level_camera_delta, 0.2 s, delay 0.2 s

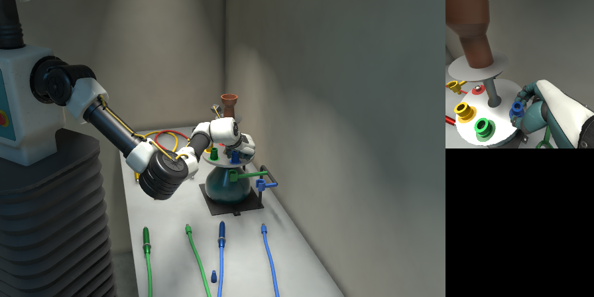R 50 699 1372, -25 84 48, 89 1 45, 27, tips 15 26 124, 24 68 125, 6 68 126, -10 40 65, -22 40 57. Base. Camera 922, 0 44 90, 100 -1 0

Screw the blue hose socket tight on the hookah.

R503499501501449501500t500500500i500500500m500500500r500500501l501500501 B500500500
